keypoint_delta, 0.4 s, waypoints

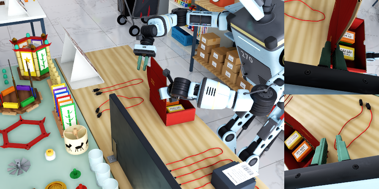R 7 806 1433, -18 67 -72, -95 6 30, 20. L 118 814 1204, -21 64 73, 95 -4 31, 6. Base. Camera 987, 1 56 83, 100 -1 0

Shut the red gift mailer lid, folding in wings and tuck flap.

R548516514513497493483491496 L500500500495500498503499500 B500500500
